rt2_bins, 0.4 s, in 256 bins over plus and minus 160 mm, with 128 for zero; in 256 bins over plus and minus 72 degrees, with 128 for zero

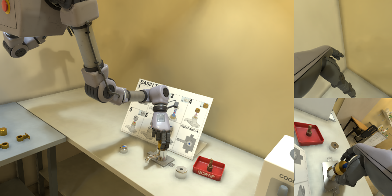R 391 -355 82, 0 0 -100, -67 -74 0, 48, tips 14 15 124, 23 80 126, 5 77 125, -12 42 59, -28 39 53. L 536 446 427, 46 -18 -87, -52 -85 -10, 96, tips 15 12 123, 26 -105 124, 5 -106 125, -16 -106 122, -40 -102 103. Base. Camera -436 -921 671, 72 59 -36, 66 -75 8

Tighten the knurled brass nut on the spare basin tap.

0 128 128 128 128 128 197 122 128 128 128 128 126 128 128 127 128 128 127 132 128 127 131 128 128 128 128 128 128 0 128 128 128 128 128 128 128 128 128 128 128 128 128 128 128 128 128 128
